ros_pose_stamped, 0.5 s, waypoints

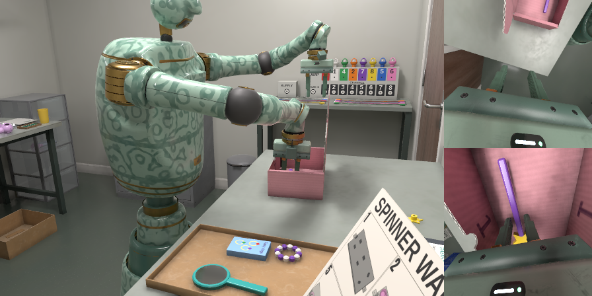R 452 29 19, -5 0 -100, 99 10 -5, 25. L 504 298 246, 1 -7 -100, -100 -3 -1, 44. Base. Camera 612 -1093 451, -31 91 -28, 95 31 -4
right_pose: {position: {x: 0.4521, y: 0.0286, z: 0.0188}, orientation: {x: -0.669, y: -0.743, z: 0.018, w: 0.019}}
right_gripper: {position: 0.0253}
left_pose: {position: {x: 0.5038, y: 0.2983, z: 0.2463}, orientation: {x: 0.718, y: -0.695, z: 0.026, w: 0.021}}
left_gripper: {position: 0.0437}
base: {forward: 0.0000, left: 0.0000, turn_left: 0.000}

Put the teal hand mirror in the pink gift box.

right_pose: {position: {x: 0.4517, y: 0.0181, z: 0.1022}, orientation: {x: -0.685, y: -0.728, z: 0.017, w: 0.017}}
left_pose: {position: {x: 0.5039, y: 0.2983, z: 0.2464}, orientation: {x: 0.718, y: -0.695, z: 0.026, w: 0.021}}
